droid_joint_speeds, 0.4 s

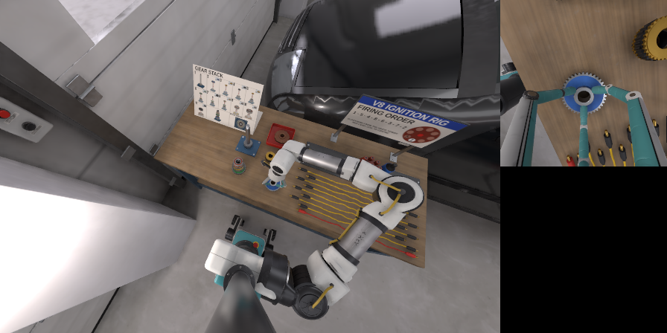R joints 122 25 -117 111 -76 68 -56, 449 -12 25, 1 0 -100, 69 -73 0, 36, tips 0 -24 200, 21 12 200, -22 13 200. Torso joints 228. Camera 168 15 924, 34 13 -93, 35 -94 0

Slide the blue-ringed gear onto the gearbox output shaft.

[0.08, 0.00, 0.07, -0.03, 0.10, 0.09, -0.04, 0.89, 0.000, 0.032, -0.011, -0.040, -0.022, -0.017, 0.039, -0.023, -0.016, 0.000]
